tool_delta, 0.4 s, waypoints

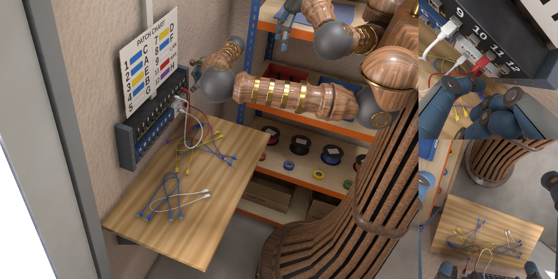R 384 662 1341, 13 97 -21, -71 -5 -70, 195, tips 0 -110 179, 109 0 179, 0 109 179, -109 0 179. L -13 934 1402, -52 82 22, -75 -57 33, 0, tips 0 -21 147, 17 -1 179, 0 25 104, -19 0 179. Base. Camera 1254, 3 66 75, 100 -5 0

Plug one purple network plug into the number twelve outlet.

R500500500500500500500t500500500i500500500m500500500r500500500 L500488466503500521500t500495493i500501500m500500506r500500500 B500500500
